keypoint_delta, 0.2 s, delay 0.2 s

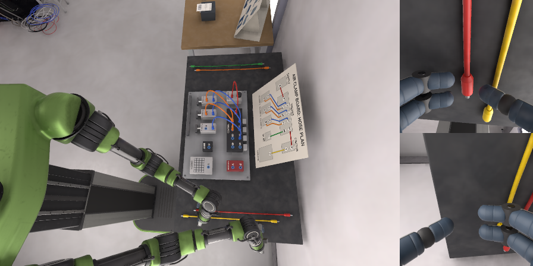R 181 1156 -147, 34 94 7, -6 -6 100, 25, tips 0 -21 130, 12 20 131, -12 20 130. L -138 1180 -32, -33 94 10, -15 6 -99, 25, tips 0 22 129, 12 -20 130, -12 -20 130. Base. Camera 2014, -11 94 33, 99 11 0

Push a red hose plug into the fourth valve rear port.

R500500500500500496500500505t500499500i500500500m500500500 L500511501500500493501500502t500500500i500500500m500500500 B500500500
